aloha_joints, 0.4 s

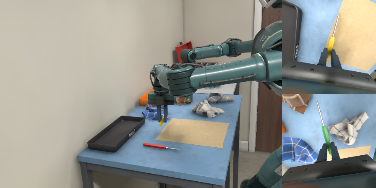R joints 76 49 -81 105 81 -90 -37, 450 -211 90, 0 1 -100, -100 -4 0, 14. L joints 81 17 -91 79 82 -85 -21, 506 46 65, 1 0 -100, -99 -12 -1, 14. Torso joints 373. Base. Camera 142 1076 499, 39 -88 -28, -92 -39 -7
[1.418, 0.300, -1.586, 1.384, 1.431, -1.482, -0.361, 0.13, 1.324, 0.849, -1.414, 1.835, 1.408, -1.577, -0.639, 0.13, 0.373, 0.000, 0.000, 0.000]

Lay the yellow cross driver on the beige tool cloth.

[1.390, 0.354, -1.598, 1.748, 1.382, -1.514, -0.119, 0.09, 1.315, 0.922, -1.395, 2.020, 1.428, -1.604, -0.512, 0.09, 0.373, 0.000, 0.000, 0.000]
